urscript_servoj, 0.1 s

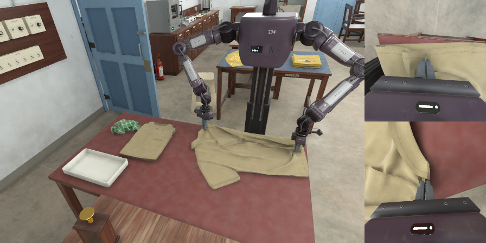R joints 52 68 -123 107 -13 -33 -53, 262 -311 48, 18 0 -98, -31 -95 -6, 3. L joints 39 59 -99 97 -36 -29 27, 272 283 20, 0 0 -100, 100 3 0, 2. Torso joints 942. Base. Camera 1441 124 932, -74 -38 -55, -41 91 -7
servoj([0.9070, 1.1867, -2.1414, 1.8679, -0.2194, -0.5742, -0.9260]) # right
rq_move(248) # right
servoj([0.6755, 1.0311, -1.7310, 1.6877, -0.6248, -0.5085, 0.4639]) # left
rq_move(249) # left
set_torso([0.942])
set_base([0.000, 0.000, 0.0000])

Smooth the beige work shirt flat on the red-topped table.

servoj([0.9070, 1.1866, -2.1415, 1.8681, -0.2197, -0.5750, -0.9261]) # right
rq_move(255) # right
servoj([0.6794, 1.0429, -1.7271, 1.7111, -0.6363, -0.5173, 0.4724]) # left
rq_move(251) # left
set_base([0.000, 0.000, 0.0003])
